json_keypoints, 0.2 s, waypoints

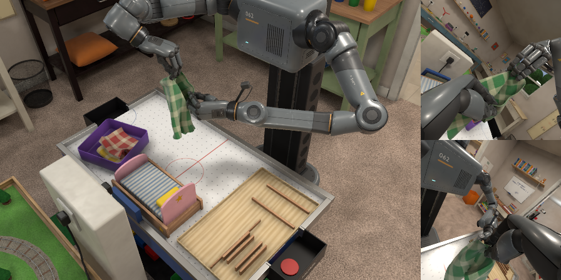R 498 -66 393, -11 18 -98, -49 85 21, 0, tips 15 37 124, 24 51 125, 6 50 126, -13 47 121. L 460 -30 295, -17 -98 -6, -98 17 -1, 0, tips 15 -40 124, 24 -53 126, 6 -52 125, -13 -48 121. Base. Camera 1137 750 1070, -50 -52 -69, -70 72 -4
{"right": {"points": [511.2, -87.7, 510.2, 502.7, -74.9, 390.7, 492.9, -58.0, 394.9], "thumb": [15.1, 37.3, 124.2], "index": [23.8, 51.2, 125.1], "middle": [5.6, 50.1, 126.0], "ring": [-12.6, 47.3, 121.3]}, "left": {"points": [481.3, 88.0, 302.2, 450.5, -28.2, 294.7, 470.2, -31.7, 295.0], "thumb": [15.2, -40.2, 124.3], "index": [24.0, -52.8, 125.6], "middle": [5.6, -51.6, 124.6], "ring": [-12.6, -47.9, 121.3]}, "base": [0.0, 0.0, 0.000]}

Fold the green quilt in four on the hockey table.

{"right": {"points": [508.7, -101.5, 508.0, 501.1, -88.2, 388.5, 492.6, -70.6, 392.7], "thumb": [20.2, 64.5, 112.9], "index": [22.9, 34.2, 117.5], "middle": [5.6, 40.2, 120.8], "ring": [-12.2, 48.1, 121.3]}, "left": {"points": [486.2, 101.3, 322.1, 454.5, -14.2, 309.2, 474.1, -17.8, 309.4], "thumb": [20.0, -67.6, 112.5], "index": [22.9, -34.4, 117.5], "middle": [5.6, -44.1, 120.6], "ring": [-12.2, -48.7, 121.3]}, "base": [-0.3, 0.0, 0.000]}
